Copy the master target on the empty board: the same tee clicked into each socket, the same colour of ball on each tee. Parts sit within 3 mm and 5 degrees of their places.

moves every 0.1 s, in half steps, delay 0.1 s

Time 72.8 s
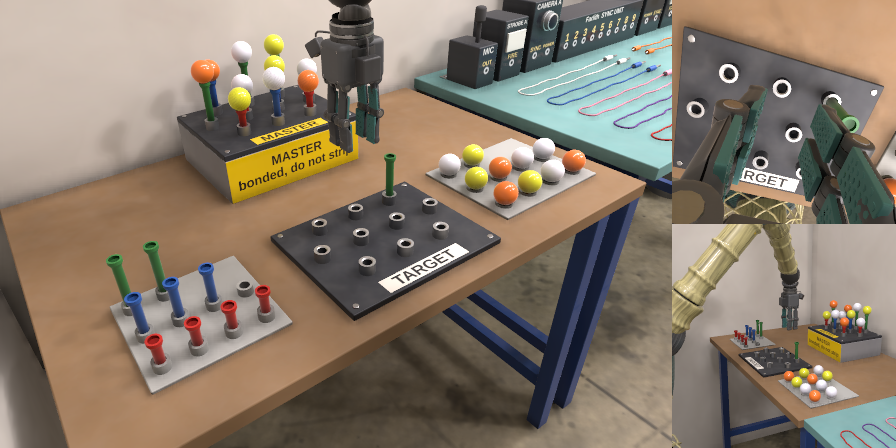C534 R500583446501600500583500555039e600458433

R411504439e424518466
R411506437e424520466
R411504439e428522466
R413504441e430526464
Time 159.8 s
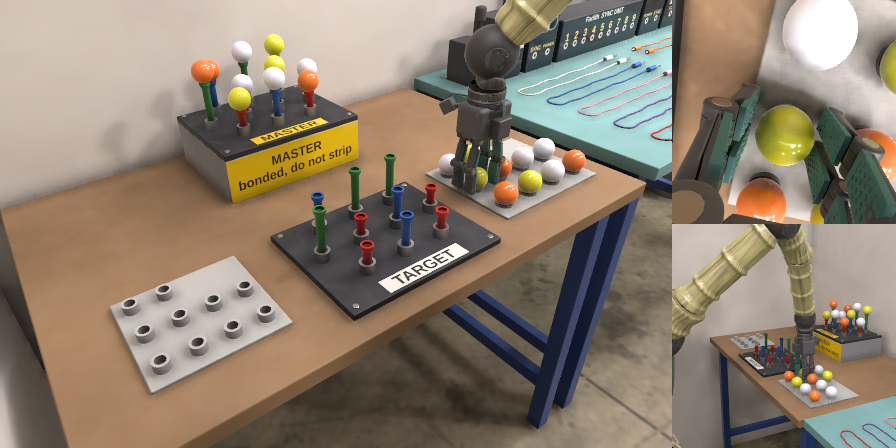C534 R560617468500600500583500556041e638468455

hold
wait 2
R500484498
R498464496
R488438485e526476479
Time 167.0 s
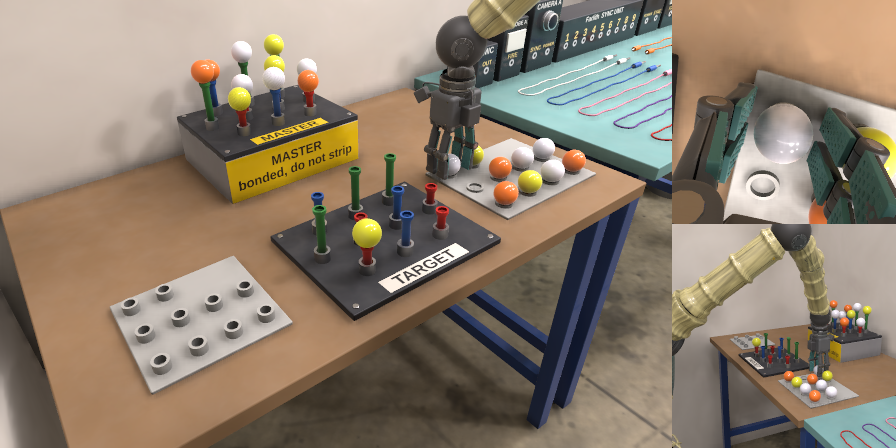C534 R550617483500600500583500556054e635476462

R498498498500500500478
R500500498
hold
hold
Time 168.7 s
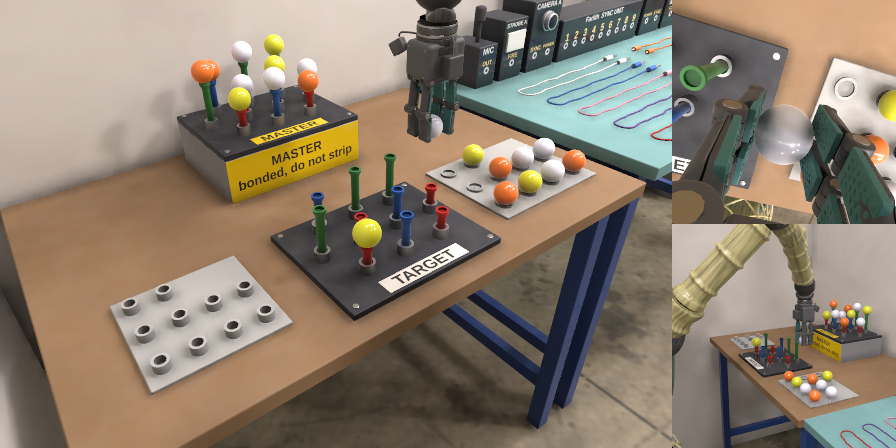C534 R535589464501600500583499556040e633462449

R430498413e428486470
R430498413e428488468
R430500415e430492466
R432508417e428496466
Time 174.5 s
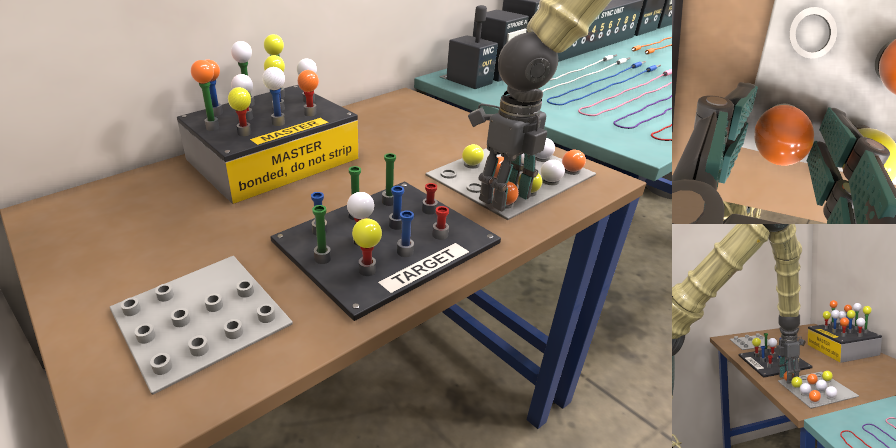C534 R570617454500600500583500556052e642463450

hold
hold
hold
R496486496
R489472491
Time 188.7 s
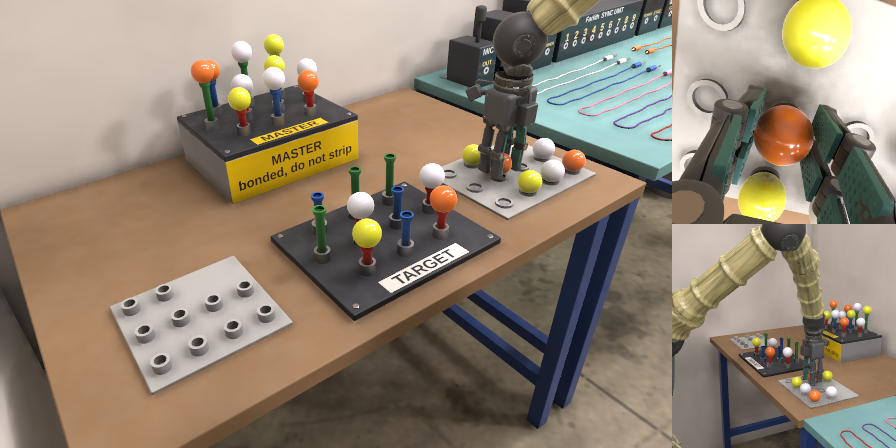C534 R574614477500600500583500556040e660474459

R470410483e513470472
R449420473e483468476
R426442464e452472481
R417462457e432478487
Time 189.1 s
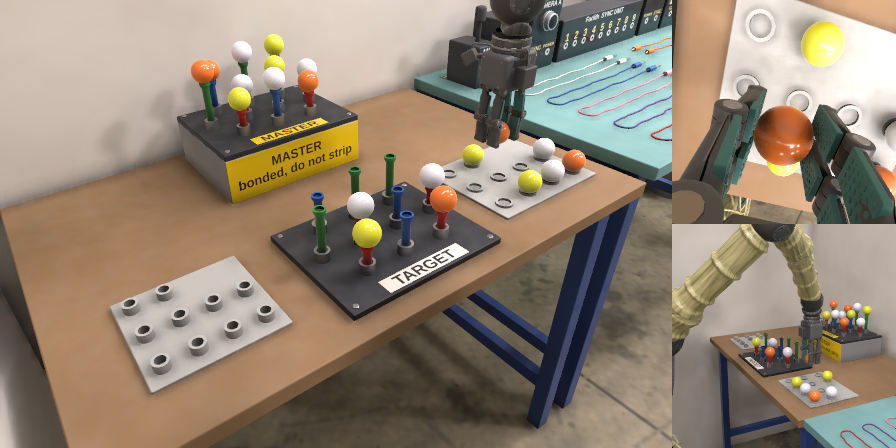C534 R567596474500600500583500556040e663468453

R410478454e420482491
R406486452e415486491
R404492452e413490492
R402492452e412492490
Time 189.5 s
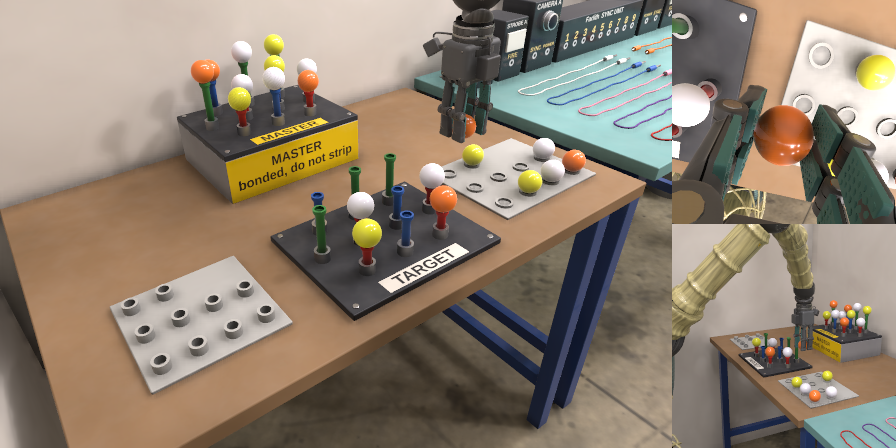C534 R548590465501600500583499556040e646463450

R404492450e412494486
R404492450e414498483
R404492452e415500481
R406492452e417502479
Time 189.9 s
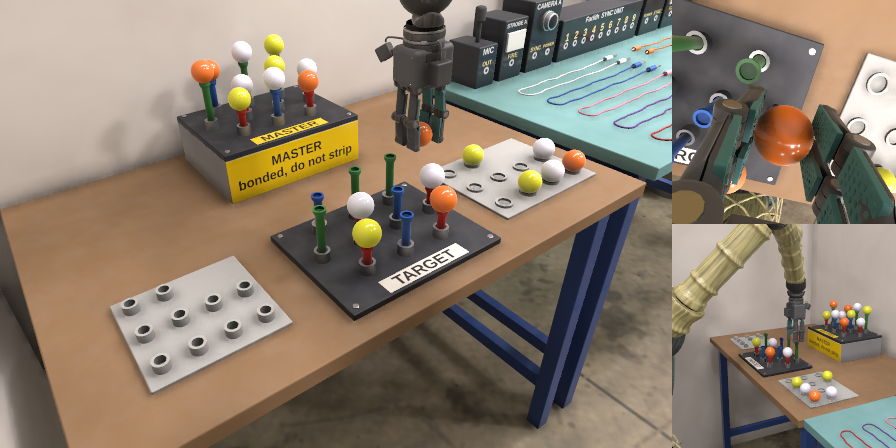C534 R527588455501600500583499556040e626462447

R406492452e419506479
R406494452e419508477
R406500454e417512475
R409508456e417516475
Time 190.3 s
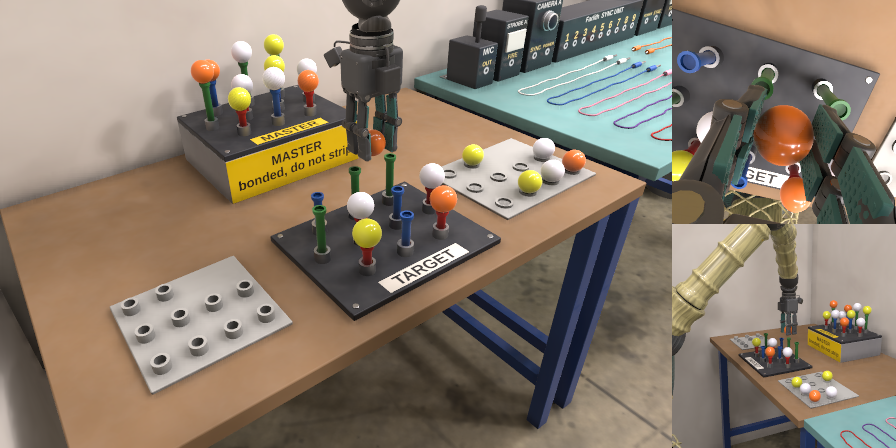C534 R507587445501600500583499556040e607463443

R421524460e423522480
R436536469e432526487
R458544481
R479544490
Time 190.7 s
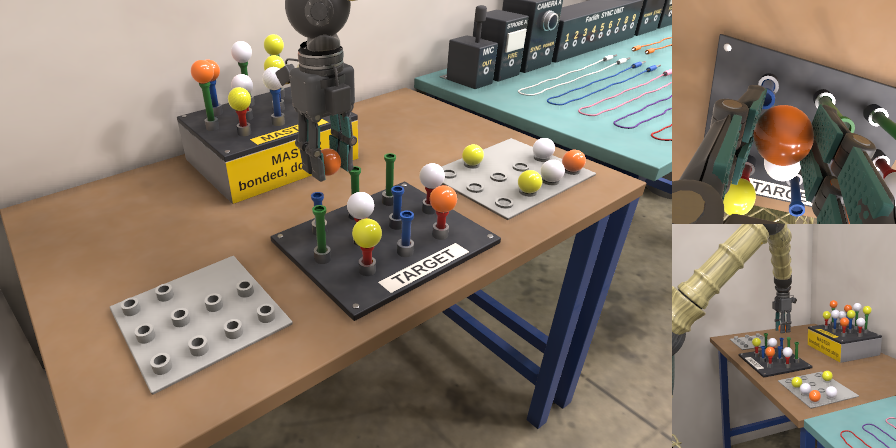C534 R490591437501600500583499556040e590467438

R492532497
R498518500
R500508500
hold
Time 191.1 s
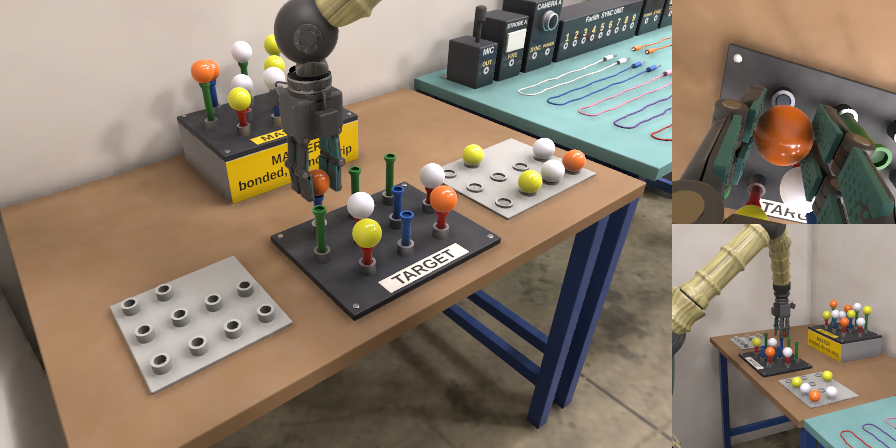C534 R487598436500600500583500556040e585470438

R500500500
hold
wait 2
R500500500500500500514
hold
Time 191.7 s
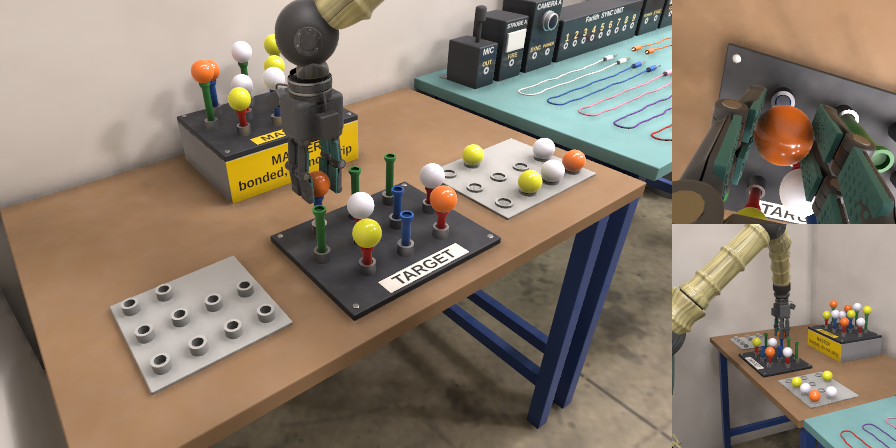C534 R487599436500600500583500556040e584470438

hold
hold
R500490498
R500474498
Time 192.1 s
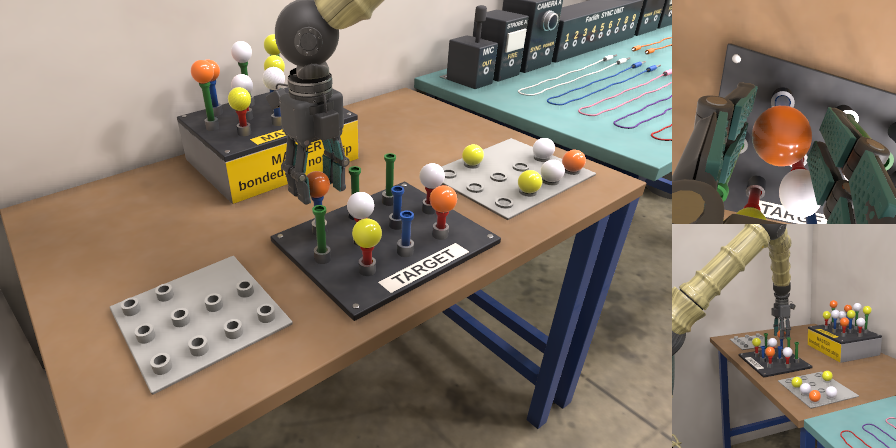C534 R487599436500600500583500556054e584470438

R502446500e524482497
R504416500e538472496
R515402504e552464494
R535410510e564464497
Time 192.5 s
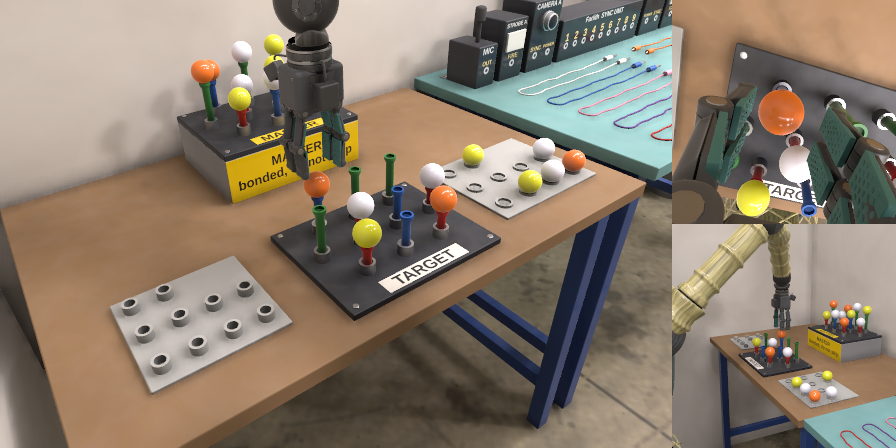C534 R487585436500600500583500556054e590466437

R561438519e575468508
R586472531e587476519
R601500537e589484524
R605520537e587492525
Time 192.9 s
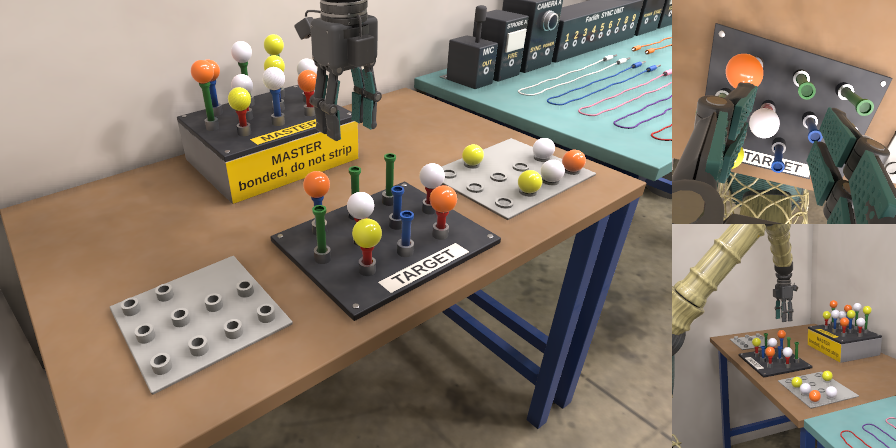C534 R502574441499600500583500556054e606459438

R602528535e583498525
R602532535e581502525
R602530535e581502523
R602530535e583504519
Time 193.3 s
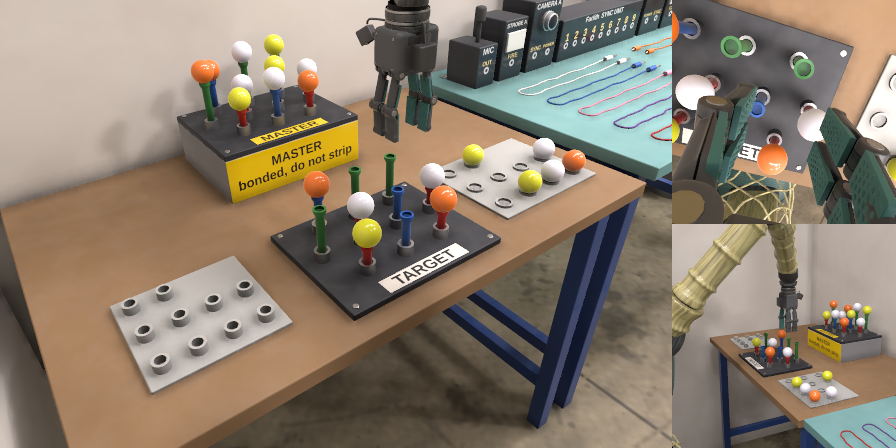C534 R525580448499600500583501556054e625458443

R602530535e582508517
R603532537e584512517
R601530537e584512515
R600530535e584514511
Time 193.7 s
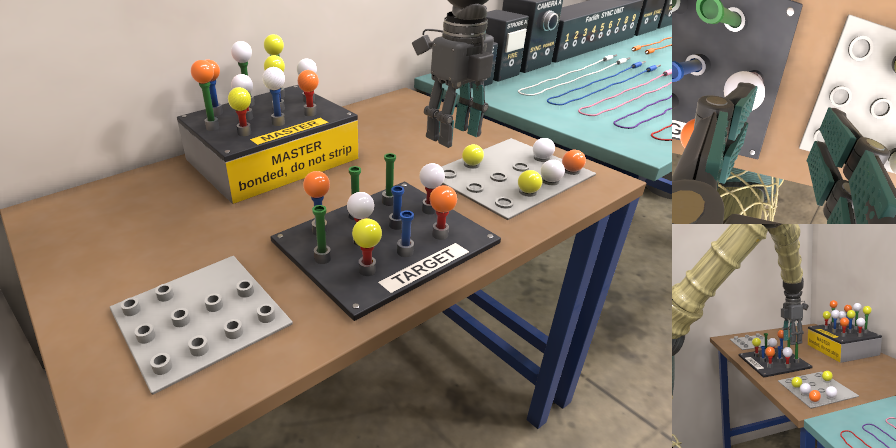C534 R547587456499600500583501556054e644460447

R600530535e585516509
R602530535e587520506
R603530537e589522502
R603532537e586524499
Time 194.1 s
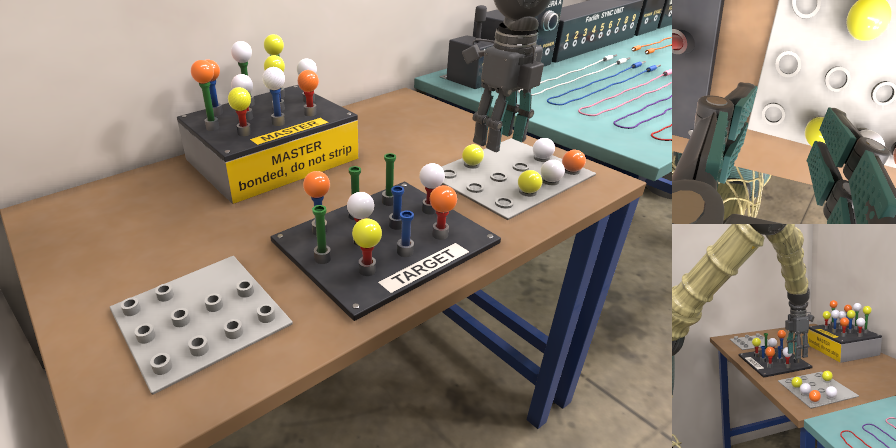C534 R569594463499600499583501556054e664464450

R598532533e580522495
R590530530
R575530526e523484475
R557528522e478454462
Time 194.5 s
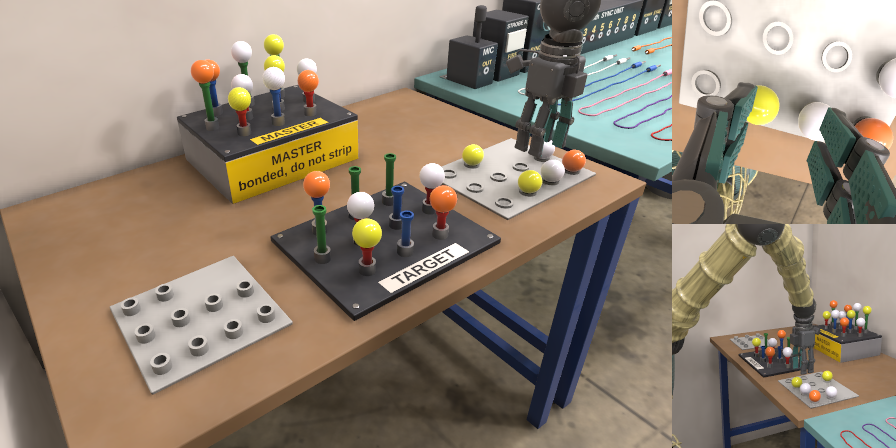C534 R589601469499600499583502556054e682470449

R538522516e467458471
R521516508e485486492
R512510503e496498500
Re496500500
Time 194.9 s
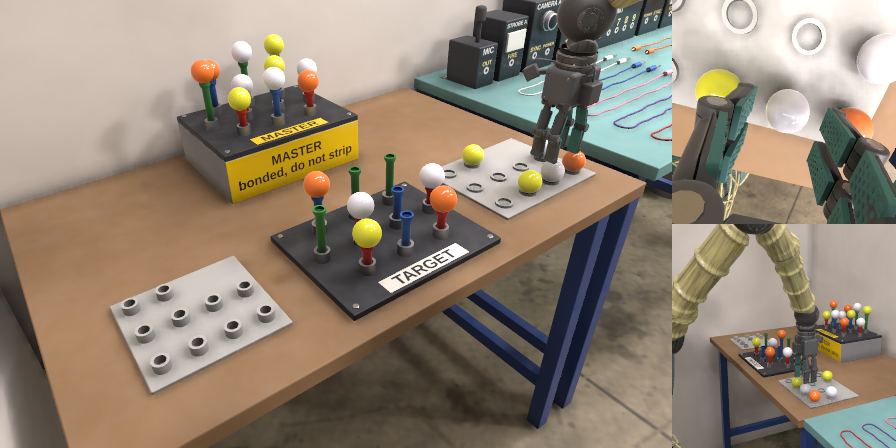C534 R597605472500600500583501556054e679464444

hold
R496498496
hold
R498510502
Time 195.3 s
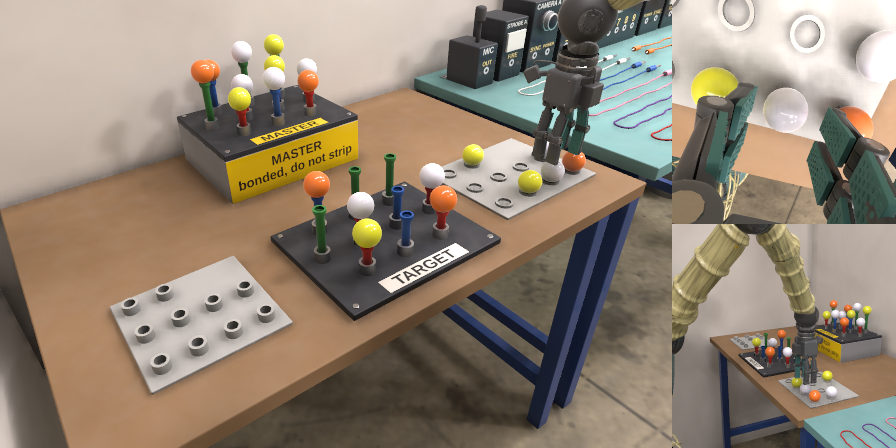C534 R597606472500600500583500556054e679464444

R498524500
R498536500e478512521
R500544500e475516525
R500542500e474514523
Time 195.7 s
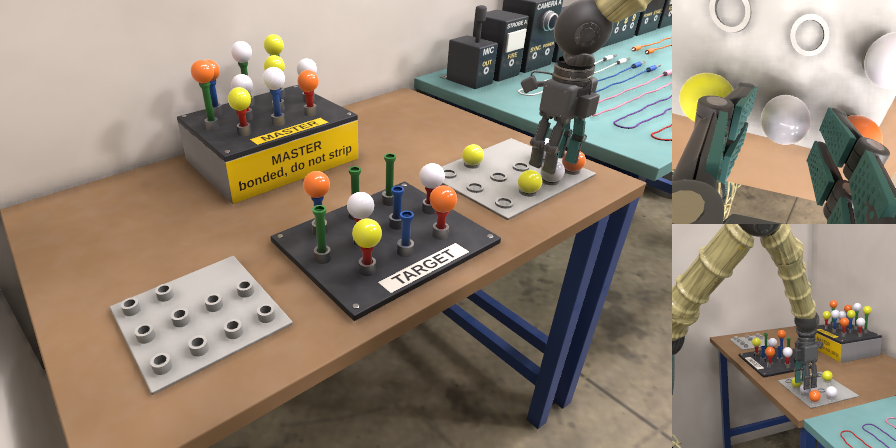C534 R597612472500600500583500556054e676465447

R500530498e481510514
R498514498e491506507
R500504498
hold
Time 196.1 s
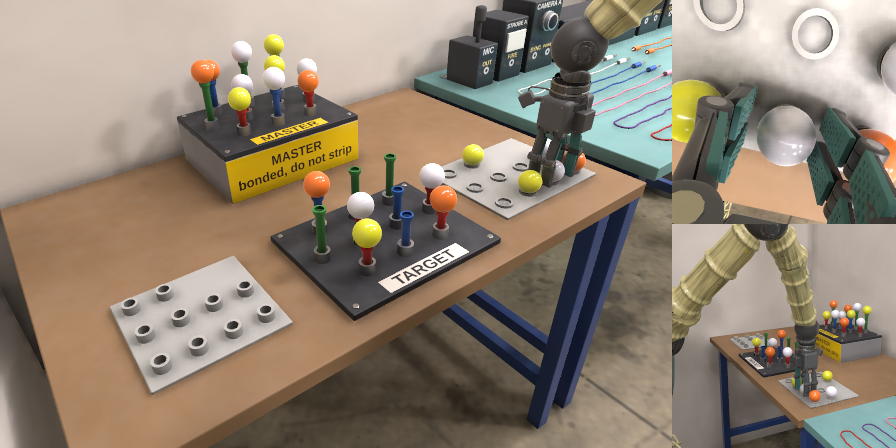C534 R597617472500600500583500556054e672468450

hold
R500498500500500500478
hold
hold
hold
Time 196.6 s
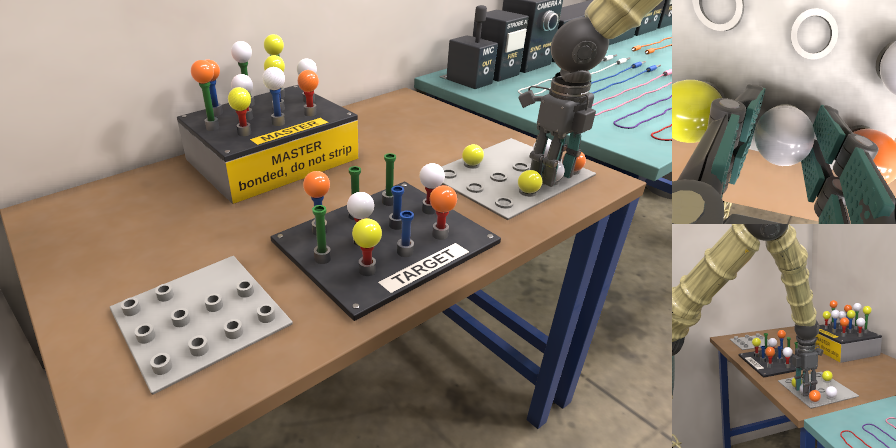C534 R597617472500600500583500556040e672468450

hold
hold
R500482498
R500464498
R498450498e528486477
